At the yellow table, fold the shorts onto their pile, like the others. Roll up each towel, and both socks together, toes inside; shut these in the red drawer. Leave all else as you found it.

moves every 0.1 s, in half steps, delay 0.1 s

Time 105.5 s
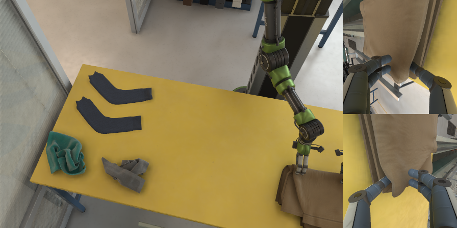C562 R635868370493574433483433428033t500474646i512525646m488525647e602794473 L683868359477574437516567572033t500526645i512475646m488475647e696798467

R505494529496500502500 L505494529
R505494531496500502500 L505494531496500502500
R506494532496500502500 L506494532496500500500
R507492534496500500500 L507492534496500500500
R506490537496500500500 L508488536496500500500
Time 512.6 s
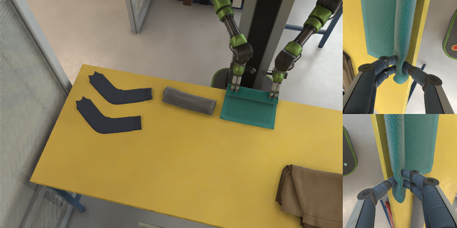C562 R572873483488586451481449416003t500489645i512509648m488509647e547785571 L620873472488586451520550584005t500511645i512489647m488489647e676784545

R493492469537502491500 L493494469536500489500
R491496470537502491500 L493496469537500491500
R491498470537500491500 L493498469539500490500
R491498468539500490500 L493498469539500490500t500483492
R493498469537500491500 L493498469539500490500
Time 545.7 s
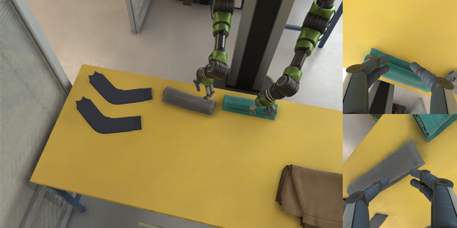C562 R528858467497599487566492425040t500471645i512528647m488528646e553786546 L597858438500600500401500490040t500529645i512472646m488472646e654785515

hold
hold
hold
R503498501
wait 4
B501497500
B502491500
B503485500
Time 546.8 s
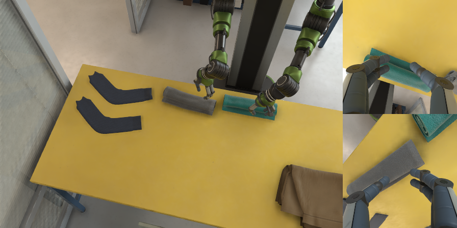C562 R529857467497599487566492425040t500471645i512528647m488528646e553786546 L597858438500600500401500490040t500529645i512472646m488472646e654785515

B505479500
B506472500
B508466500
B509461500
B510457500
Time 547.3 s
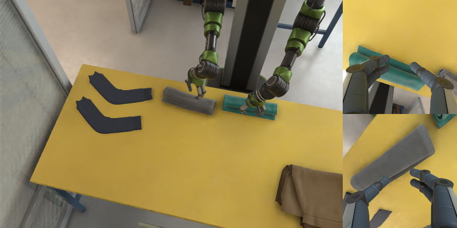C562 R516857467497599487566492425040t500471645i512528647m488528646e540786546 L584858438500600500401500490040t500529645i512472646m488472646e641785515

B511452500
R499500503 B512447500
B513443500
B513440499
B514438499
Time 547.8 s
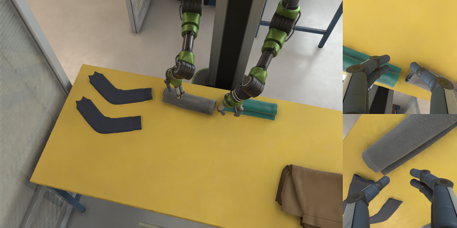C562 R488857467497599487566492425040t500471645i512528647m488528646e512786546 L557858438500600500401500490040t500529645i512472646m488472646e613785515

B515435500
B515433500
B515432500
B516432500
B516432500
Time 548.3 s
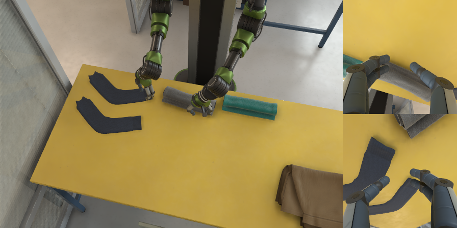C562 R451858468497599487565492425040t500471645i512528647m488528646e476786546 L520858438500600500401500490040t500529645i512472646m488472646e577785515

B515432500
B515433500
L502498503 B515435500
B515437499
B514440499
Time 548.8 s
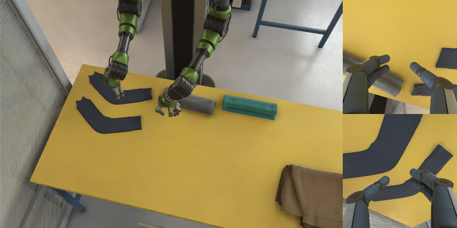C562 R414858468497599487565492425040t500471645i512528647m488528646e438786546 L482858438500600500401500490040t500529645i512472646m488472646e540785515

B513444500
B512448500
B511452500
B510456500
B508461500
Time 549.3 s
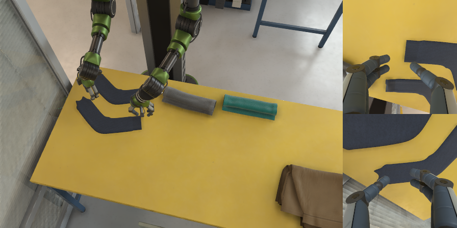C562 R380858468497599487565492425040t500471645i512528647m488528646e403786547 L449858439500600500401500490040t500529645i512472646m488472646e504785515

B507467500
B506473500
B505479500
B504485500
B502491500
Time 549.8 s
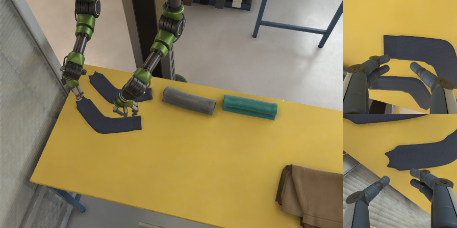C562 R365858468497599487565492425040t500471645i512528647m488528646e390786547 L434858439500600500400500490040t500529645i512472646m488472646e492785516

hold
hold
R508504502502500499500 L508504502
R512512500504500500500 L513514501
R515524498506500498500 L516524499
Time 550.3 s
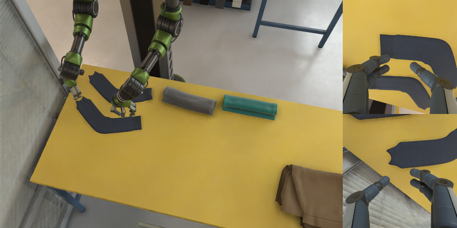C562 R364858468497599487565492425040t500471645i512528647m488528646e388786546 L432858439500600500400500490040t500529645i512472646m488472646e489785516

R519532497508500497500 L521532499
R521538499510500496500 L521538499
R522540498511500498500 L522540501
R519540497509500499500 L520542502
R516542499508500497500 L517542501
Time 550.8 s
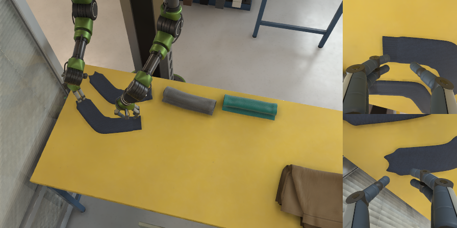C562 R367865468498600493565496424040t500471645i512528647m488528646e388786542 L436864439500600501400500490040t500529645i512472646m488472646e490785515

R513542499506500498500 L514542500
R512544500506500498500 L512544500
R509544499 L509544499
R507542500503500498500 L508544497
R506536501 L506538498
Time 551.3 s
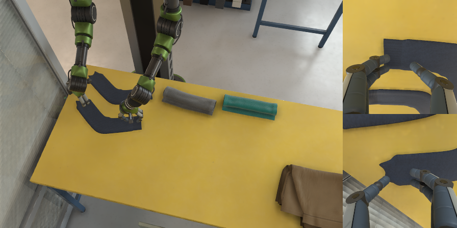C562 R370874467499600498565499424040t500471645i512528647m488528646e388785535 L439874438500600501401500490040t500529645i512472646m488472646e489785513

R504528502502500499500 L504530502
R503518501
L501506502
R501502502
L501500502
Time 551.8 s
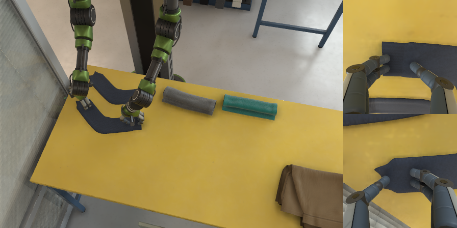C562 R371880467500600500565500424040t500471645i512528647m488528646e387784530 L439880438500600500400500490040t500529645i512472646m488472646e488784510

hold
hold
hold
hold
R498498501
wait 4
R501502502 L501500502
R501504502 L501504502
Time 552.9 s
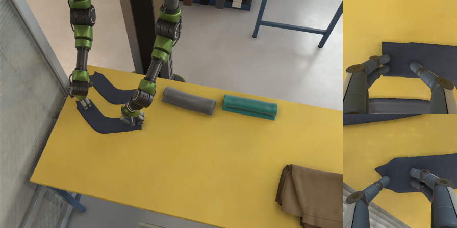C562 R371880467500600500565500424040t500471645i512528647m488528646e387784530 L439880438500600500400500490040t500529645i512472646m488472646e488784510

R501504502 L501506502
R499504503 L501506502
R499504503 L499506503
R499506503 L499506503
R501506502
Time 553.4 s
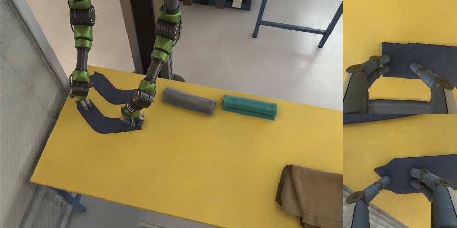C562 R371881467500600500565500424040t500471645i512528647m488528646e387783530 L439881438500600500401500490040t500529645i512472646m488472646e488784510

Li500500501
Lt500500501
Rt500500501 Lm500500501
Rm500500501
Lm500501501
Lt500501500
hold
Rt500505500i500496500m500495500 Lt500495500i500505500m500506500
R499504503 L501504502
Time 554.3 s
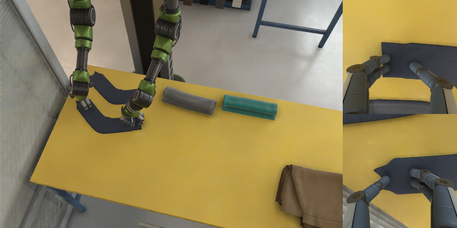C562 R371881467500600499565500424040t500471646i512528646m488528647e387783529 L439881438500600500401500490039t500529646i512472647m488472647e488784509

R499502503t500505500i500496500m500495500 Lt500495500i500505500
Rt500505500i500496500m500495500 Lt500495500i500505500m500505500
Rt500505500i500496500m500495500 Lt500495500i500505500m500505500
R501504502t500505500i500496500m500495500 Lt500495500i500505500m500505500
Rt500505500i500496500m500495500 Lt500495500i500505500m500505500
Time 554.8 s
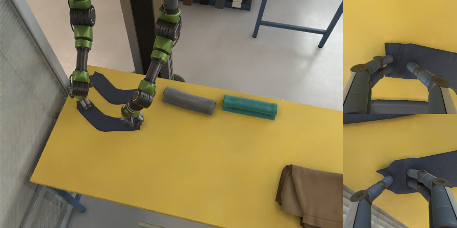C562 R371881467500600499565500424027t500478645i512522646m488522647e387783530 L439881438500600500401500490025t500522646i512479646m488480646e488784509

R501502502t500505500i500496500m500495500 Lt500495500i500504500m500505500
Rt500505500i500496500m500495500 Lt500495500i500504500m500505500
Rt500504500i500496500m500495500 Lt500495500i500504500m500504500
Rt500504500i500496500m500495500 L502506503t500495500i500504500m500504500
R499504503t500504500i500496500m500495500 Lt500495500i500504500m500504500
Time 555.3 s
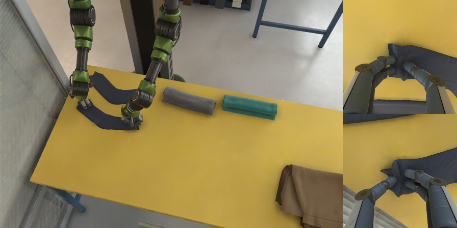C562 R371881467500600499565500424013t500486645i512516646m488516647e387783530 L439881438500600500401500490011t500515646i512486646m488487646e488784509

Rt500504501i500496501m500495500 Lt500495500i500504500m500504500
Rt500504501i500496501m500495500 L503504505t500495500i500504500m500504500
Rt500505500i500496500m500494500 Lt500499500i500504501m500504501
R500504504t500506500i500495500m500494500 Li500504501m500504501
Rt500506500i500494500m500493500 L502506503i500505500m500505500
